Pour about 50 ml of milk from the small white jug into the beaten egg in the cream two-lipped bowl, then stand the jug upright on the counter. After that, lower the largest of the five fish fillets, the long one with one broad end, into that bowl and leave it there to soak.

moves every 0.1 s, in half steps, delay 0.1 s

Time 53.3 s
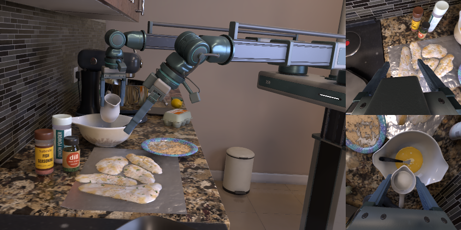C513 R444568563497600507409500460062e470505570 L472557457444583505508500600080e529505468

hold
hold
R502492502502500502500
R502490502504500502500
R502490500508500505500
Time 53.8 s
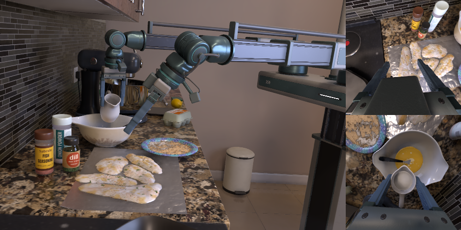C513 R444568563497600507409500460062e470505570 L472558457444583505508500600080e529505468

R502488500512500505500
R502488500514500505500
R500486500516500507500
R500484500517500509500
R502482500519500509500
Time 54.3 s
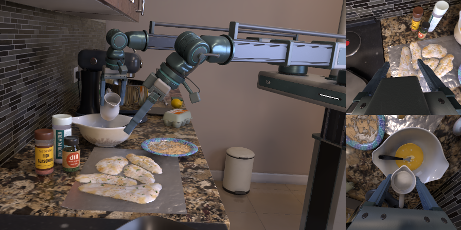C513 R444567563492598518409500460062e472505563 L472558457444583505508500600080e529505468

R502478500519500509500
R502478498519500509500
R502476498520500507500
R502474498519500509500
R502472498519500509500
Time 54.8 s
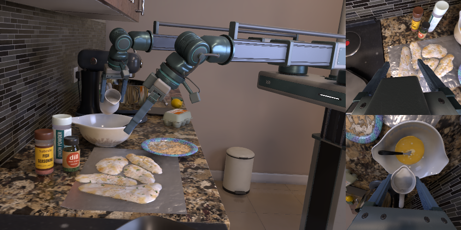C513 R444563563485592536409500460062e476505553 L472557457444583505508500600080e529505468

R502470500519500509500
R502470500520500507500
R504472498518500507500
R502474500514500507500
R504476500512500507500
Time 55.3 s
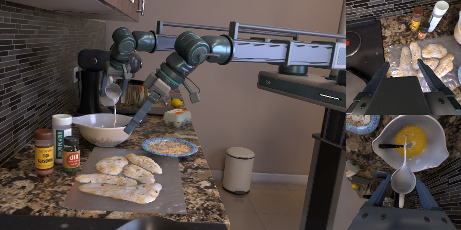C513 R444557562478583551409500460062e480505544 L472558457444583505508500600080e529505468

R502482500508500505500
R502486500506500502500
hold
R502492502
hold
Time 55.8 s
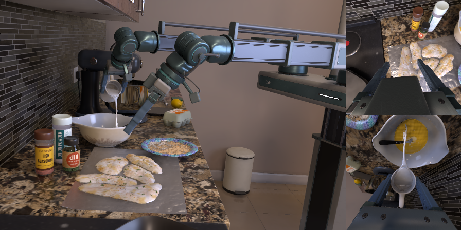C513 R444555562475579557408500460062e482505541 L472558457444583505508500600080e529505468

hold
hold
hold
R502496502500500500500
R502498502496500498500
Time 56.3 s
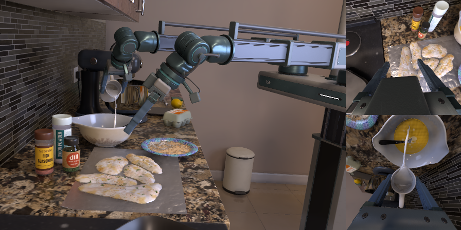C513 R444555562475579557408500460062e481505541 L472558457444583505508500600080e529505468

R502504502492500497500
R502510502488500495500
R502514504484500493500
R502516504482500493500
R502518504478500492500
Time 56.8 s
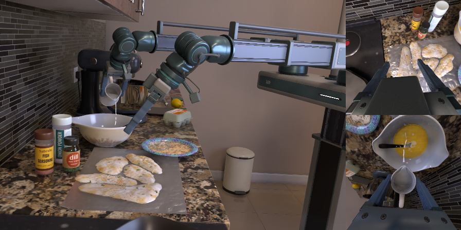C513 R444558562479584549409500460062e479505545 L472557457444583505508500600080e529505468

R502518502477500490500
R502518502475500488500
R500516502473500488500
R502512502473500488500
R504508502473500488500
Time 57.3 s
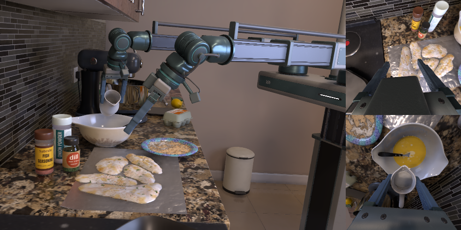C513 R444565562488595528408500460062e475505557 L472558457444583505508500600080e529505468

R504504500473500488500
R502502500473500488500
R502498500475500488500
R502494500477500490500
R504490498477500490500
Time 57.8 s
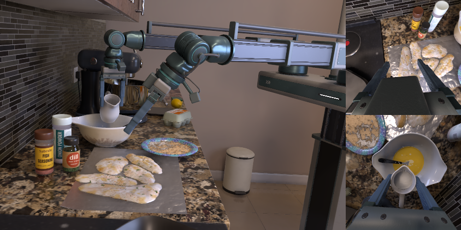C513 R444568562499600502409500460062e468505571 L472557457444583505508500600080e529505468

R504488498479500490500
R502488498484500493500
R502488500488500495500
R502488500492500497500
R504490500494500498500
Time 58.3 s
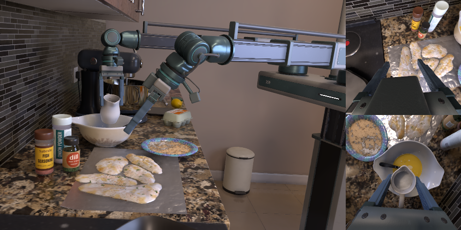C513 R444567561507598484409500460062e464505581 L472557457444583505508500600080e529505468

hold
R502492502
hold
hold
R502492502498500500500
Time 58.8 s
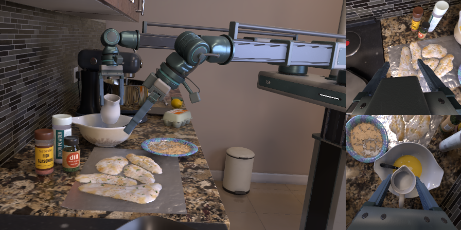C513 R444567561509598481409500460062e464505582 L472557457444583505508500600080e529505468

R502490500494500498500
R504486500490500495500
R506484500486500495500
R510480503482500493500
R512476503481498491500
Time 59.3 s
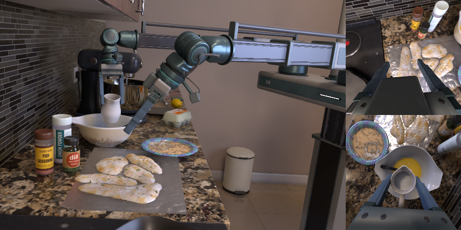C513 R445566561512596474409500460062e462505586 L472558457444583505508500600080e529505468

R516472503479498490500
R522470506477498490500
R531468510477496490500
R541470515481494491500
R551478522488494493500
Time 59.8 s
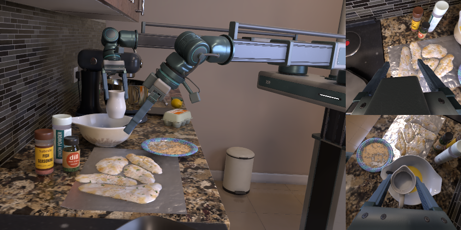C513 R450560562521587455410500457062e462505597 L472557457444583505508500600080e529505468

R556486528496494498500
R562490532498494500500
R564492535498494500500
R568492537500492500500
R569494539500492500500
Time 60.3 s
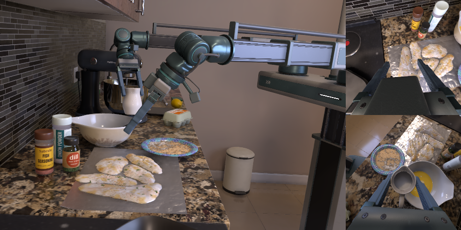C513 R465557569527583451412500452062e474505606 L472557457444583505508500600080e529505468

R571494539500492500500
R573494541500492500500
R575496543502492500500
R573500547504490502500
R571502549506490504500
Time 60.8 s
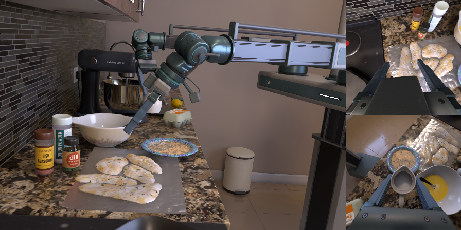C513 R484557580530583453416500446062e491505615 L472557457444583505508500600080e529505468

R567504547508490505500
R563506545510492505500
R559506544510492507500
R549506540510492507500
R540504531508494507500
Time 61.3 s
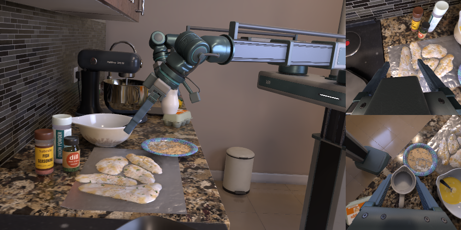C513 R502560593530587462421500439062e509505622 L472557457444583505508500600080e529505468

R529502522506496504500
R517498515504498502500
R508496507502498502500
R504496502
hold
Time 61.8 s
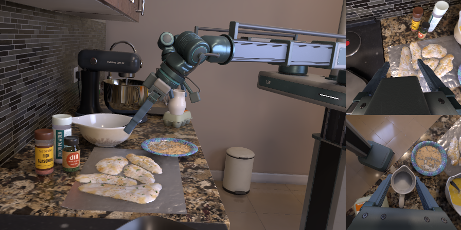C513 R508562598528590466423500436062e516505624 L472557457444583505508500600080e529505468

hold
R502496502
R502504502e498508500 L502504500e498508500
R502518500e498524500 L502518500e498524500
R502534500e498536498 L502534502e498536500
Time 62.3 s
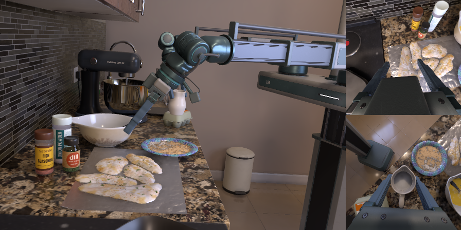C513 R508562598528590467423500436062e517505624 L472558457445583505508500600080e529505468

R502546500e500544496 L502546502e494544500
R502552502e502544494 L502552500e492544499
R502552502e502544496 L502552500e492544499
R502548500e498542498 L502546500e496542500
R502546500e498544500 L502546502e500544500
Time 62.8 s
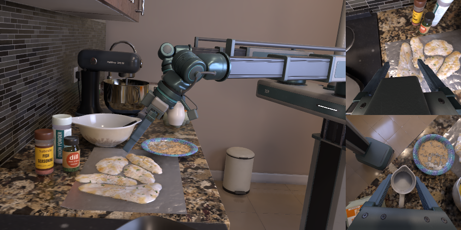C513 R508574598527591468423500436062e517517623 L472570457446584504508500600080e528517468

R502546502e498542500 L504546500e498542500
R502542502e496544502 L502540500e502544500
R502530500e494538504 L502528500e506538498
Re496518502 Le504518500
R502498502
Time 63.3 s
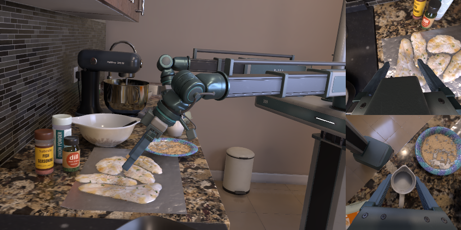C513 R508586598528590467423500436062e517529623 L472582457445583505508500600080e529529468

hold
hold
hold
R502498502500500500518
hold
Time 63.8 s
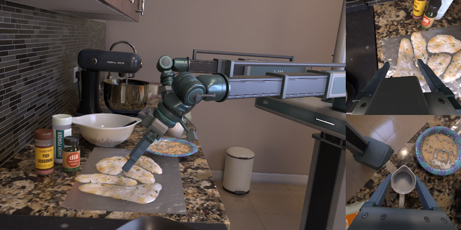C513 R508586598528590467423500436062e517529624 L472582457445583505508500600080e529529468

hold
hold
hold
hold
hold
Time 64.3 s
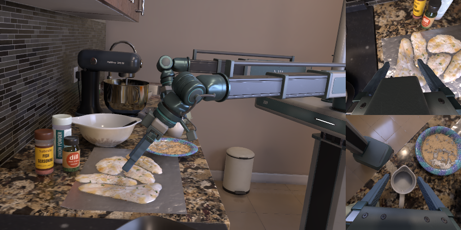C513 R508586598528590467423500436080e517529624 L472582457445583505508500600080e529529468

R502498500
hold
hold
R504494494496500498500
R509488489492500493500
